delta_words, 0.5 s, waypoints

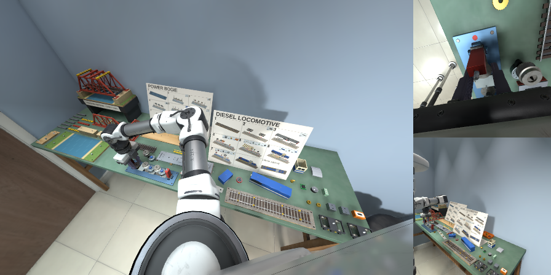R -373 630 394, 7 100 -3, 28 1 96, 33. Base. Camera 675, 0 73 68, 100 0 0

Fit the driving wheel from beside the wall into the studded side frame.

R down 14 near 1 close 33 B500500500
